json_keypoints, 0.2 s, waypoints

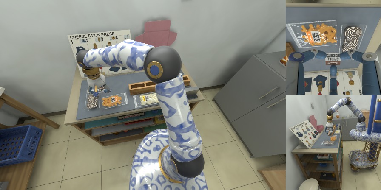R 411 422 908, 13 11 -99, 28 95 14, 37, tips 0 -28 133, 22 13 132, -22 13 132. Base. Camera 12 154 1438, 58 2 -82, 4 -100 0
{"arm": {"points": [395.3, 408.8, 1026.2, 403.1, 394.6, 903.9, 419.1, 448.8, 912.0], "thumb": [0.0, -28.2, 132.6], "index": [22.0, 13.5, 132.4], "middle": [-22.1, 12.9, 132.0]}, "base": [0.0, 0.0, 0.000]}

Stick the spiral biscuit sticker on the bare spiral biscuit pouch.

{"arm": {"points": [399.3, 474.7, 1007.1, 399.2, 451.2, 886.2, 415.1, 504.5, 888.7], "thumb": [0.0, -27.0, 131.8], "index": [21.8, 12.5, 132.2], "middle": [-21.8, 12.2, 132.2]}, "base": [-0.1, -0.1, 0.000]}
